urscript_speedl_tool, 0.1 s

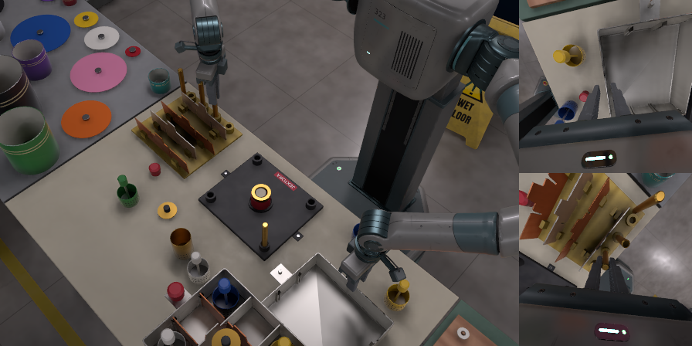R -133 1197 1114, 0 100 0, 26 0 96, 17. L 244 1201 515, 0 100 0, -74 0 -68, 27. Base. Camera 2111, 0 82 57, 100 -1 0

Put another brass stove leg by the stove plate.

speedl(in_tool([0.000, 0.000, 0.000, 0.00, 0.00, 0.00]), a=5) # right
rq_move(239) # right
speedl(in_tool([0.000, 0.000, 0.000, 0.00, 0.00, 0.00]), a=5) # left
rq_move(202) # left
set_base([0.000, 0.000, 0.00])
